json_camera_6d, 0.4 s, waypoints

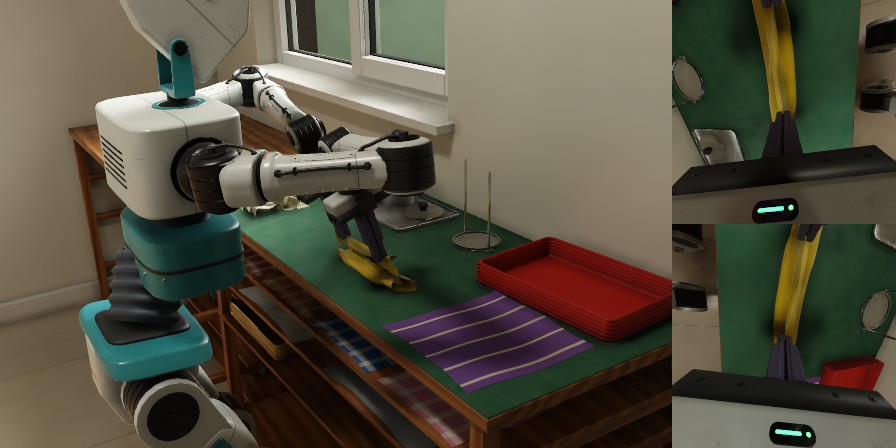R 89 62 1591, 33 81 48, 81 -50 30, 2. L 17 18 1740, 32 82 47, -81 49 -31, 2. Base. Camera 702, -5 -93 -35
{"right": {"position": [0.089, 0.062, 1.591], "rotation": [-0.483, -0.286, 0.827, 0.810, -0.505, 0.298], "gripper": 0.002}, "left": {"position": [0.017, 0.018, 1.740], "rotation": [0.484, 0.286, -0.827, -0.814, 0.494, -0.305], "gripper": 0.002}, "base": [0.000, 0.000, 0.000]}

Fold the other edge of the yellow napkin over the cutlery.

{"right": {"position": [0.068, 0.093, 1.589], "rotation": [-0.483, -0.285, 0.828, 0.785, -0.560, 0.265], "gripper": 0.000}, "left": {"position": [-0.004, 0.046, 1.738], "rotation": [0.483, 0.290, -0.826, -0.790, 0.551, -0.268], "gripper": 0.000}, "base": [0.000, 0.000, 0.001]}
